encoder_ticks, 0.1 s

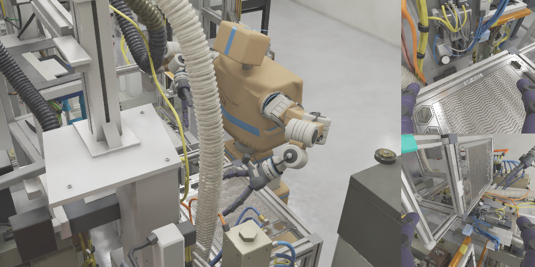R joints 99 9 -51 109 -70 -13 114, 378 113 539, 26 84 -47, 14 45 88, 126, tips 0 -74 146, 0 74 146. L joints 150 64 -124 45 -80 45 143, 487 558 531, 67 -42 -61, -48 -88 7, 126, tips 0 74 146, 0 -74 147. Torso joints 321. Camera 1062 1417 1434, -41 -72 -56, -87 49 1
3170,2152,1465,3292,1246,1905,3351,126,0,-74,146,0,74,146,3752,2775,635,2562,1138,2561,3676,126,0,74,146,0,-74,147,321

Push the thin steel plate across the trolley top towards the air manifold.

3173,2157,1461,3299,1250,1903,3360,126,0,-74,146,0,74,147,3750,2781,642,2568,1137,2560,3680,126,0,75,146,0,-75,146,322
